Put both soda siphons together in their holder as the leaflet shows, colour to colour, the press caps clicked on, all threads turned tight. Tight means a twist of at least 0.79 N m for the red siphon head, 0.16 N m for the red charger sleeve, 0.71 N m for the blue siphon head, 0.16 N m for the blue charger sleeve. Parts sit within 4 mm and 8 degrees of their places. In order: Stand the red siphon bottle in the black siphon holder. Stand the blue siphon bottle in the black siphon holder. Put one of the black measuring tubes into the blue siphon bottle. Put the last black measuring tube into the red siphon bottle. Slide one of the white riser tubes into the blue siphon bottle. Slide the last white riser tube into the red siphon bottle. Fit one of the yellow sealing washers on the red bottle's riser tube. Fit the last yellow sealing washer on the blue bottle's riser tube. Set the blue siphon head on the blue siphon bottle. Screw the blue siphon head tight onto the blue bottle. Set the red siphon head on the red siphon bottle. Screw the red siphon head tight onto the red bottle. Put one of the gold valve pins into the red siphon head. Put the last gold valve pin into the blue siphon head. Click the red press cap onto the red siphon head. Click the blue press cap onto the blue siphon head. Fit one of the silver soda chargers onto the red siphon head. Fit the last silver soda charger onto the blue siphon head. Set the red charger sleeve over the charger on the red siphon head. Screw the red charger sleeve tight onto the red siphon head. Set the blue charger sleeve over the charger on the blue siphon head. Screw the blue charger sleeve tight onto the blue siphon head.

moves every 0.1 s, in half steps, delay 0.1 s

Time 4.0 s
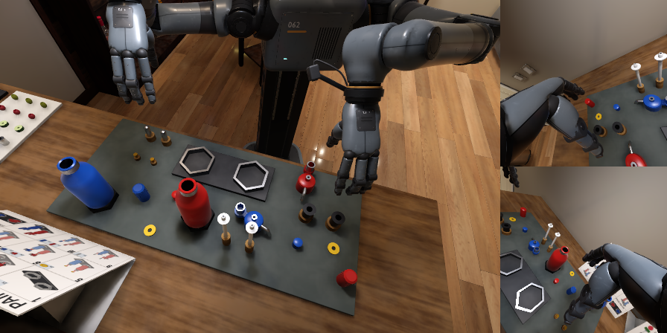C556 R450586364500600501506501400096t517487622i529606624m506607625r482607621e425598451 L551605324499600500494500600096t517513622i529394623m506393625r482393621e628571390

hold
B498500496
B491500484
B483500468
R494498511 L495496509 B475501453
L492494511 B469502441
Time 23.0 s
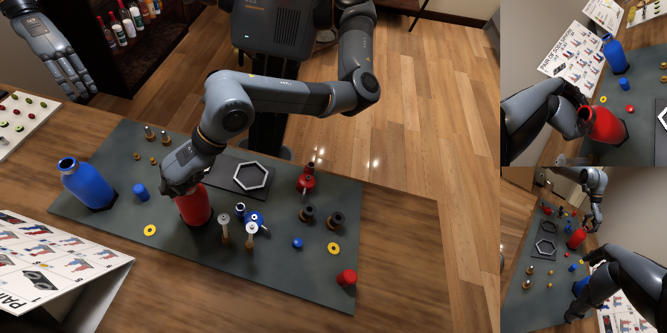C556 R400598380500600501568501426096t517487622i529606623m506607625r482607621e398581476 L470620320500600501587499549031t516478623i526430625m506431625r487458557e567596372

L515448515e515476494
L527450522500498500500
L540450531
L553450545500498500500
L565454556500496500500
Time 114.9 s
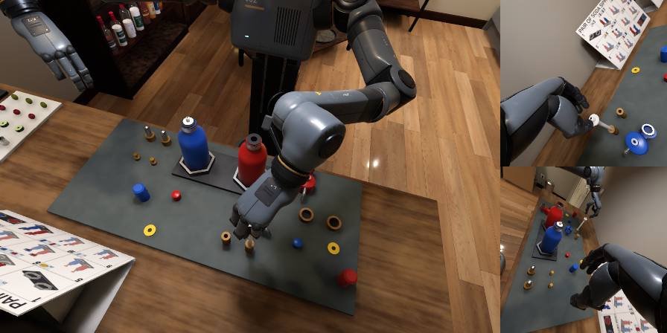C556 R400598380500600501568501427054t517511624i527582625m506582625r487541566e398585474 L507620299501600500571499570023t517473623i525433625m506433625r487460567e588596373

L501536503e509512505
L499524502e509506505
L500512500
hold
hold
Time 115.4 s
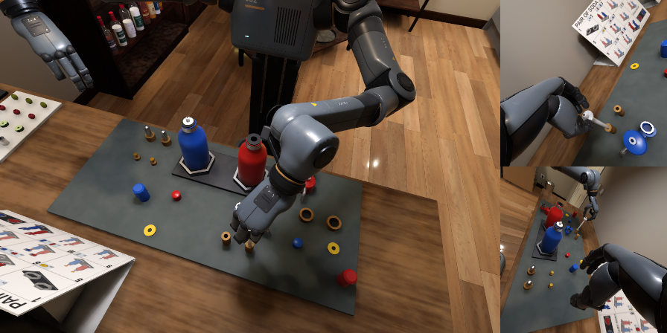C556 R400598380500600501568501427054t517511624i527582625m506582625r487541566e398585474 L507625299501600500571499570023t517473623i525433625m506433625r487460567e589598373

Lt500498500i500503500m500503500
Lt500496500i500505500m500505500
Lt500496500m500505500
Lt500496500i500505500m500505500
Lt500496500i500505500m500505500
Lt500496500i500505500m500505500
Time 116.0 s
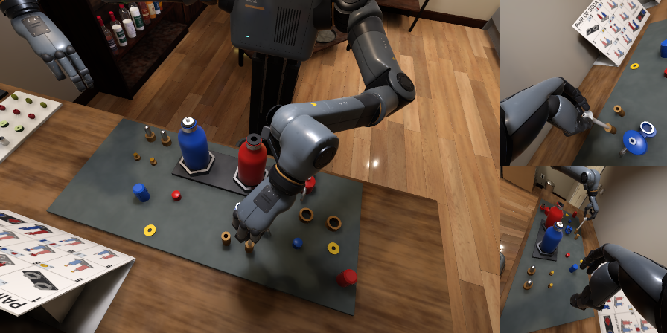C556 R400598380500600501568501427054t517511624i527582625m506582625r487541566e398585474 L507625299501600500571499570012t517468623i525439625m506440625r487460567e589598373

Lt500496500i499505500m500506500
Lt500496500i499505500m500506500
Lt500496500i499506500m500505500
Lt500498499i500501499m500501499
Lt501493497i500502498m500502497r500500497
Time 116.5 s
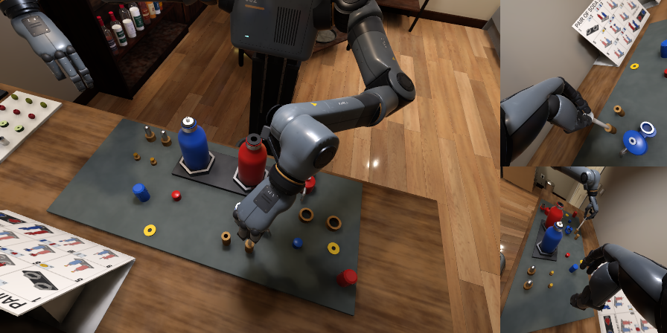C556 R400598380500600501568501427054t517511624i527582625m506582625r487541566e398585474 L507625299501600500571499570002t517465624i524446625m506446626r487460567e589598373

Lt501494498i500500499m500502498
Lt500494499i500502500m500504499r500500497
Li500503499m500504499r500500497
Li500504499r500500497
hold
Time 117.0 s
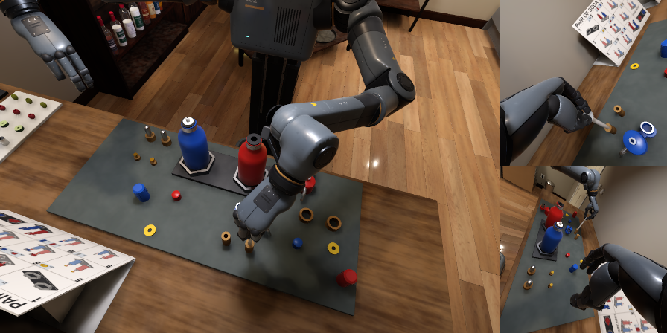C556 R400598380500600501568501427054t517511624i527582625m506582625r487541566e398585474 L507625299501600500571499570001t517463624i524446625m506446625r487460562e589598373

Li500502499r500499498
L500498500
L502488501
L502474501
L500460500
L500454500
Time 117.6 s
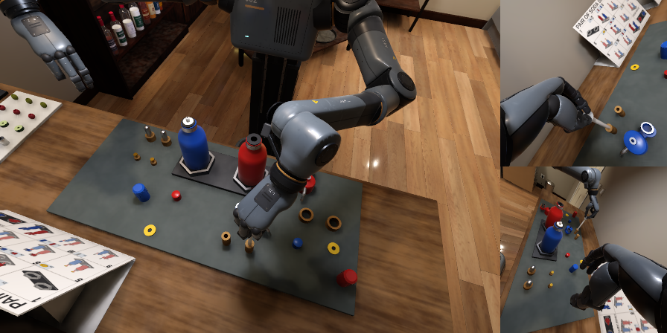C556 R400598380500600501568501427054t517511624i527582625m506582625r487541566e398585474 L507623299501600500571499570001t517463624i524446624m506446625r487459560e589597373

L500452500
L502458501
L500464500
L500474500
L499484502
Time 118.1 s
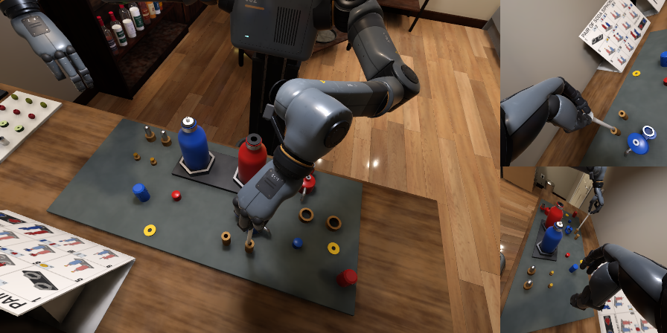C556 R400598380500600501568501427054t517511624i527582625m506582625r487541566e398585474 L507611299501600500571499570001t517463624i524446624m506446625r487459560e588591372

hold
hold
hold
hold
L501484514500502500500
L502464530500506500500
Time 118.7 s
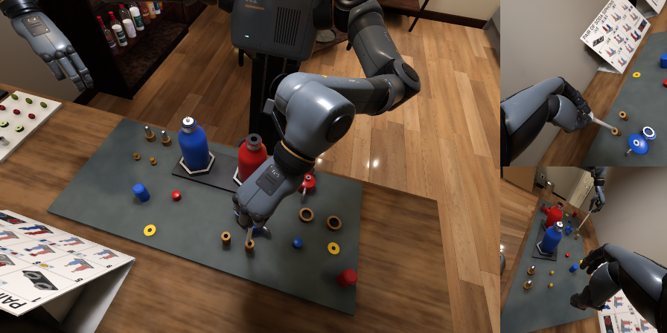C556 R400598380500600501568501427054t517511624i527582625m506582625r487541566e398585474 L507609300501600501571499570001t517463624i524446624m506446625r487459560e588590372

L502446542500508500500
L502436551500508500500
L501426560501510498500
L500420566501512498500t500493498m500505498r500499499
L500416571501512498500t500492497r500499498e515460501
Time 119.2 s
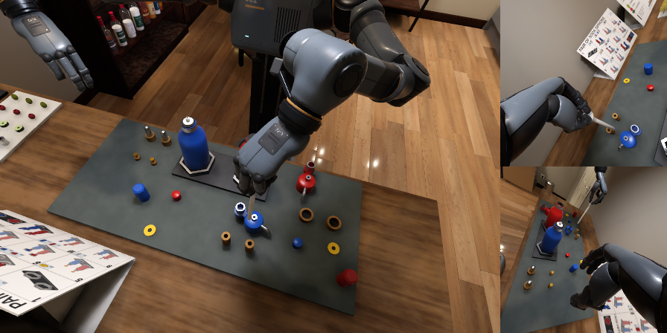C556 R400598380500600501568501427054t517511624i527582625m506582625r487541566e398585474 L507595311501600500576499565001t517463624i524446624m506446625r487459560e591587372

L502416572501512498500i500503499m500505497e509460500
L503416570499512497500r500499498
L503420570501512498500t501493498
L502436572501512498500
L501456573500510500500
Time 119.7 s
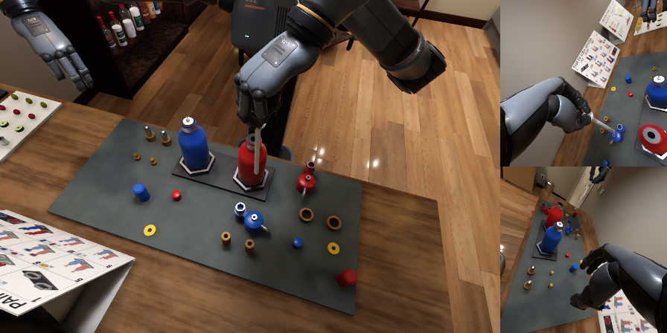C556 R400598380500600501568501427054t517511624i527582625m506582625r487541566e398585474 L508573330503600499583498556000t517463623i524446624m506446625r486457557e593577372

L500480571500510500500
L501500564501508498500
L502512554
L502518542
L501520532
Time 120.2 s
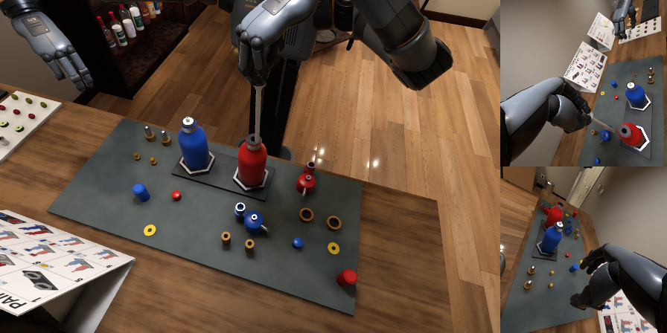C556 R400598380500600501568501427054t517511624i527582625m506582625r487541566e398585474 L508568348503600498587498550000t517463623i524446624m506446624r486457557e596576373

L501516523
L500510512t500495499i500502500m500504499r500501501
hold
hold
Lm500504498r500500501
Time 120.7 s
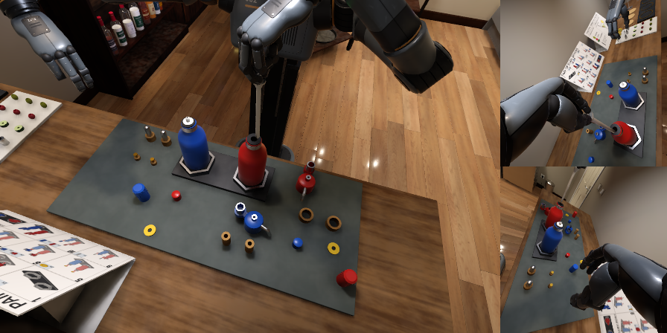C556 R400598380500600501568501427054t517511624i527582625m506582625r487541566e398585474 L508572353503600499587498550001t517463624i524445625m506446625r487458558e598579373

hold
hold
hold
hold
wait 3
L503504499503502506500
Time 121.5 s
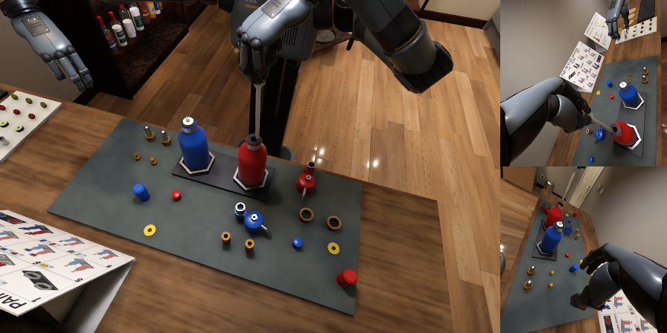C556 R400598380500600501568501427054t517511624i527582625m506582625r487541566e398585474 L508572353503600499587498550001t517463624i524446625m506446625r487458559e598579373

L503508499504502509500
L503506499503500506500
hold
hold
L500500500
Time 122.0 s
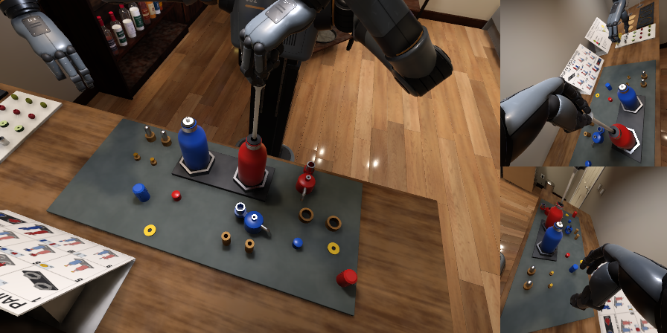C556 R401598380500600501568501427054t517511624i527582625m506582625r487541566e398585474 L508573353499600501587500549001t517463624i524446625m506446625r487458559e599581374

hold
hold
hold
hold
L499504502
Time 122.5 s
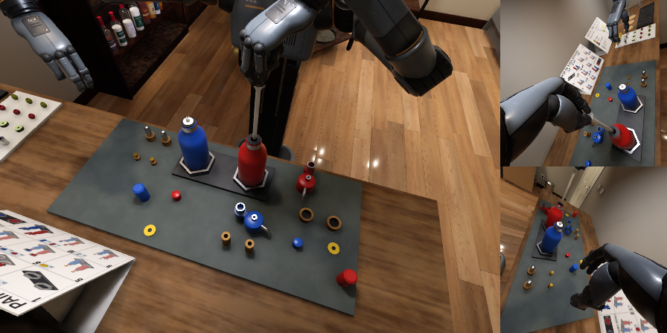C556 R400598380500600501568501427054t517511624i527582625m506582625r487541566e398585474 L508573353499600501587500549001t517463624i524446625m506446625r487458559e599581374

L499508502
L500512500
L500512500
L500510500
hold
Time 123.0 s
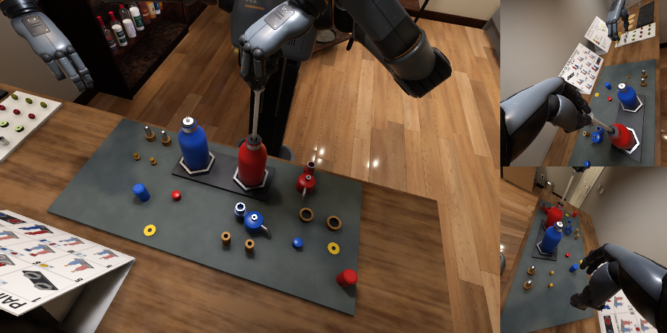C556 R400598380500600501568501427054t517511624i527582625m506582625r487541566e398585474 L508575353499600501587500549001t517463624i524446625m506446625r487458559e600582374

hold
hold
L502526501
L502556501
L501576498
L501586498
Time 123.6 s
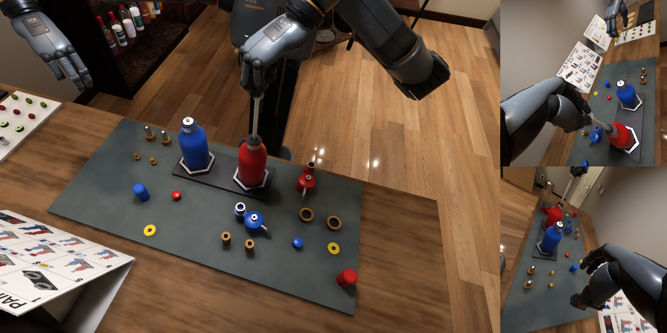C556 R400598380500600501568501427054t517511624i527582625m506582625r487541566e398585474 L508584353499600501587500549001t517463624i524446625m506446625r487458559e603588376

L500590500
L499588502e530536521
L499580502e522532519
L502568501
L502550501
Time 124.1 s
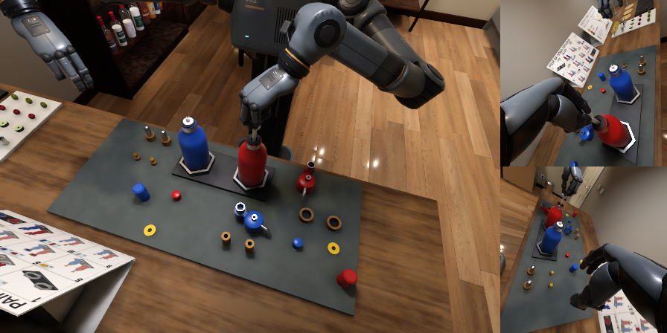C556 R400598380500600501568501427054t517511624i527582625m506582625r487541566e398585474 L508605353499600501587500549001t517463624i524446625m506446625r487458559e609597380

L500536500
L500526500
L500518500
hold
L500502500
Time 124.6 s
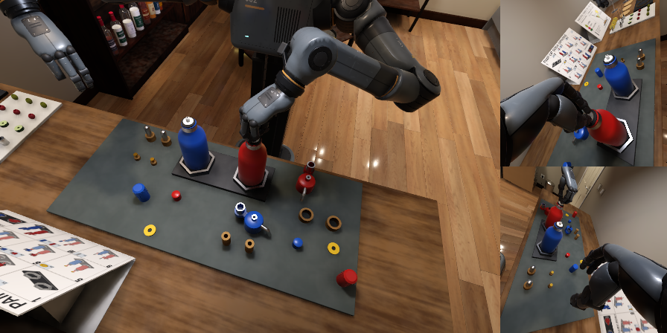C556 R400598380500600501568501427054t517511624i527582625m506582625r487541566e398585474 L508615353499600501587500549001t517463624i524446625m506446625r487458559e611602383

hold
hold
Lt500497499i500501500m500502499
Lt500499500i500501500m500501500
Lt500501500i500499500m500499500
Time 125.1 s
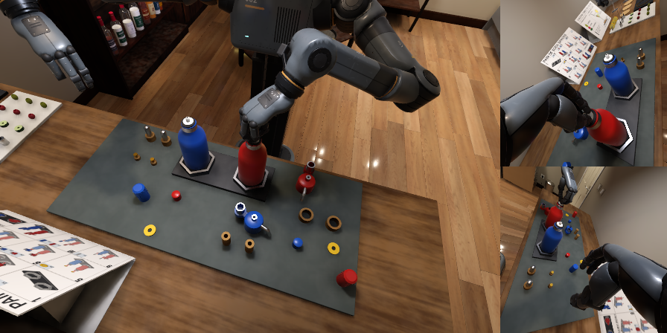C556 R400598380500600501568501427054t517511624i527582625m506582625r487541566e398585474 L508615353499600501587500549001t517463624i524445625m506446625r487458559e611602383

Lt500502500i500498500m500498500
Lt500502500i500497500m500497500
Lt500503500i500497500m500497500
Lt500508500i501491500m500491500r500501503
Li501490500m500490500r500501505
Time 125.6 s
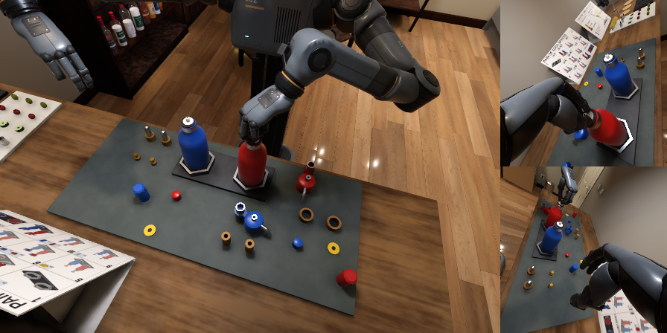C556 R400598380500600501568501427054t517511624i527582625m506582625r487541566e398585474 L508615353499600501587500549007t517466624i524443625m506443625r487458559e611602383

Lr500501505
Li500497500m500497500r500501505
hold
hold
L500494500r500500501
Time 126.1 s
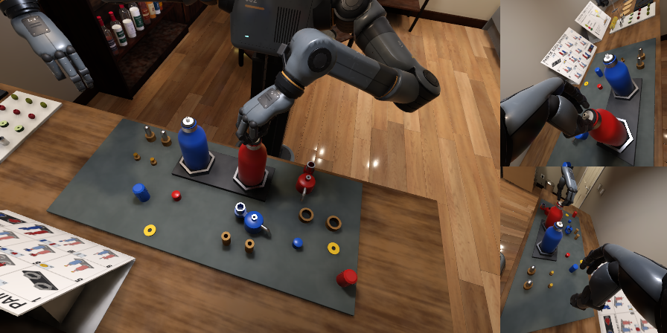C556 R400598380500600501568501427054t517511624i527582625m506582625r487541566e398585474 L508615353499600501587500549023t517473624i525434625m506433625r487460566e611602383

L502486501
L502476501
L500470500
L500468500
L500470500
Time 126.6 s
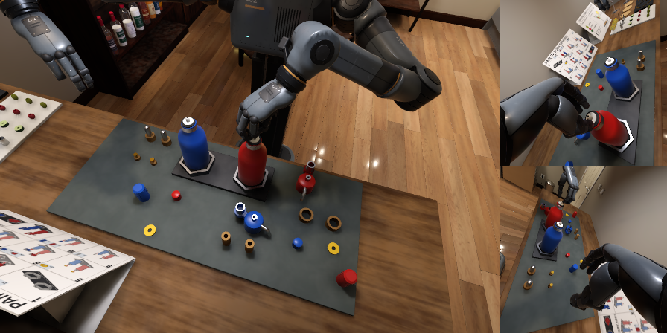C556 R400598380500600501568501427054t517511624i527582625m506582625r487541566e398585474 L508610353499600501587500549023t517473624i525434625m506433625r487460566e610600382

L500480500
L500490500
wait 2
Lm500500499
Lt500504501i501494501m500504497
Lt500516502i502482503m500516486
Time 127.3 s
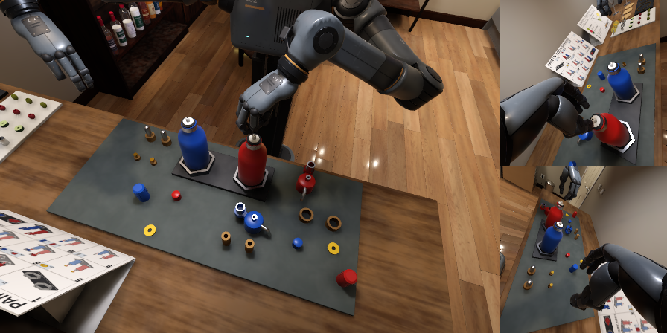C556 R400598380500600501568501427054t517511624i527582625m506582625r487541566e398585474 L508606353499600501587500549023t517473624i525434625m506433625r487460566e609598381

Lt500528500i503473501m500523468
Lt500532498i503469497m500516462
Lt500526496i502478496m500506470
Lm500501484
Lm500502493
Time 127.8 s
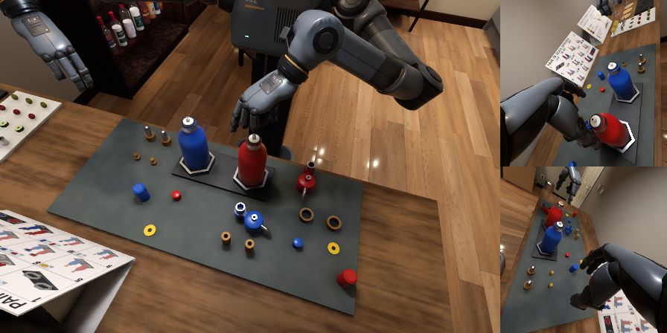C556 R400598380500600501568501427054t517511624i527582625m506582625r487541566e398585474 L508606353499600501587500549064t517507624i529398625m506456584r487460566e609598381

Lm500500495
L505504496t501498501i500503501
L526528473500508500500t500492502i499508502
L550556450500516500500t500489502i499511501m500500499
L565570440500518500500t500490501i499512500
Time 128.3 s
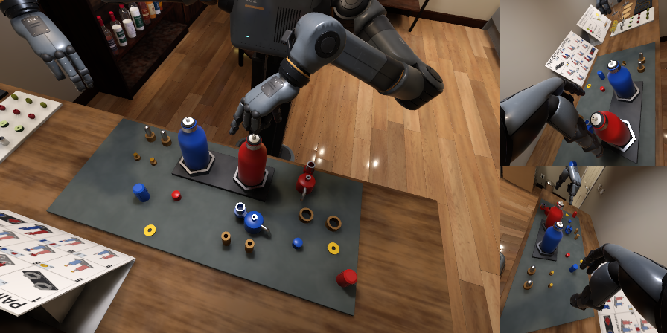C556 R400598380500600501568501427054t517511624i527582625m506582625r487541566e398585474 L510608351499600501588500547067t517510623i529398625m506456575r487460566e611599382

L566570438500520500500t500490498i499510496
L563568439500520500500t500490493i499511490
L563568439498518499500t500488488i499512485
L563570439499518497500t500488486i499510488
L562570441499520497500t500493495i500499500
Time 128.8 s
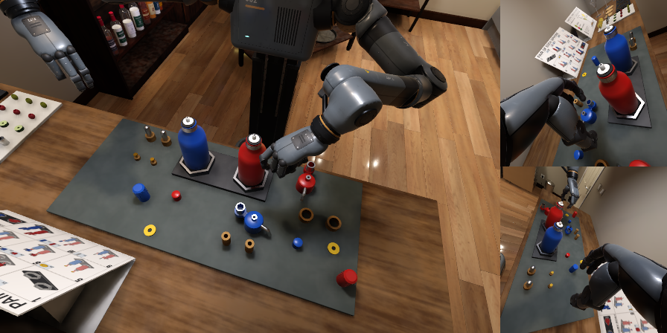C556 R400598380500600501568501427054t517511624i527582625m506582625r487541566e398585474 L528627334500600502595500530038t517492618i527419616m506456575r487460566e620604390

L563568439498520499500i500502500m500500498r500500499
L563568439498518499500t500499497i500502498m500501500r500500501
L563566439498518499500t500501499i500501499m500501500r500501500
L559562441498518499500t500498499i500501500m500500499r500500498
L558556445499516497500t500500498i500499498m500499500r500501500
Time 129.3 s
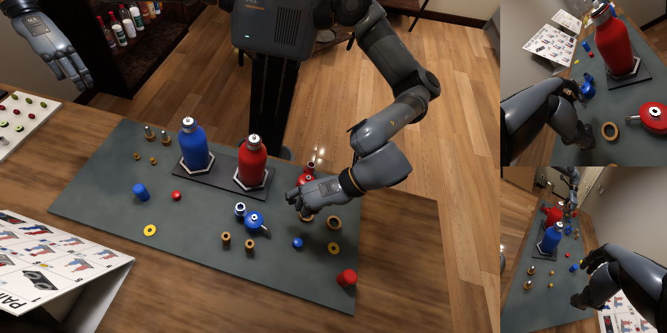C556 R400598380500600501568501427054t517511624i527582625m506582625r487541566e398585474 L547648316500600502599500511029t517485610i527423611m506457575r487460567e616608389

L553550449499516497500t500501499i500499499r500500501
L547540452498512499500t500499499i500501499m500500499r500500499
L541534459498508499500t500500499i500501499m500500501r500499500
L537530466498504499500t500499500i500500499
L531524472498502499500t500496498i500503498m500500499r500500499
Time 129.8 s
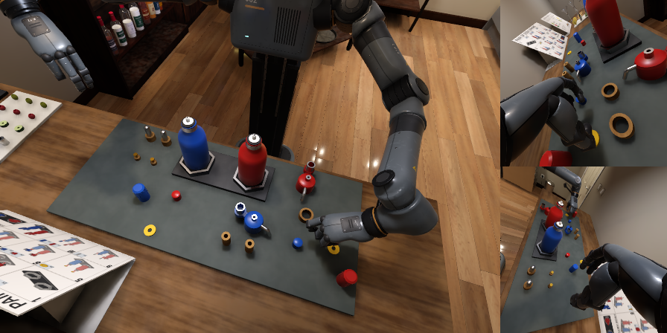C556 R400598380500600501568501427054t517511624i527582625m506582625r487541566e398585474 L560660304501600502600499499027t517484608i527424609m506456574r487460566e607608383

L524518477t500499499i500501500m500500501r500500501
L517512482
L509508491m500500501
hold
hold
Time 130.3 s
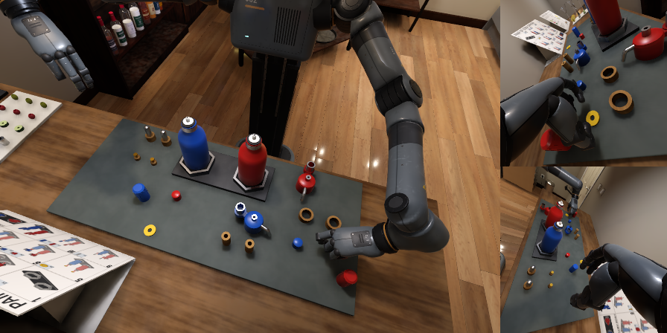C556 R400598380500600501568501427054t517511624i527582625m506582625r487541566e398585474 L565663299501600501600499498026t517483607i527425609m506456575r487460567e602607380

hold
hold
hold
L500516500
L500530500
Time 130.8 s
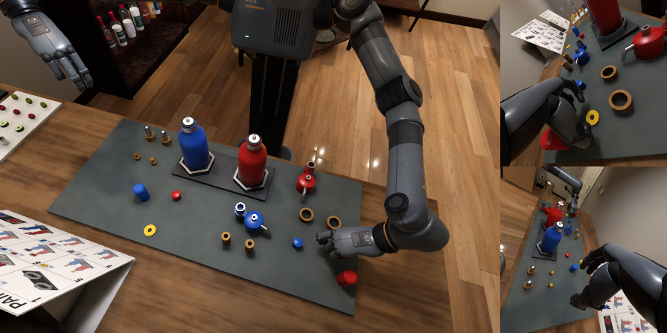C556 R400598380500600501568501427054t517511624i527582625m506582625r487541566e398585474 L565664299501600501600499498026t517483607i527425609m506456575r487460567e603607381

L499532502
L499526502
L502520501
L500514500
hold
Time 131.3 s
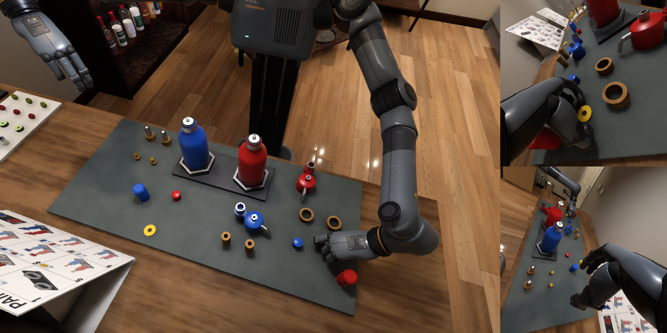C556 R400598380500600501568501427054t517511624i527582625m506582625r487541566e398585474 L565671299501600501600499499026t517483607i527425609m506456575r487460567e600609380

L500502500
Lt500498500i500502500
Lt500495500i500505500
hold
Lt500496500i500505500
Li500504500
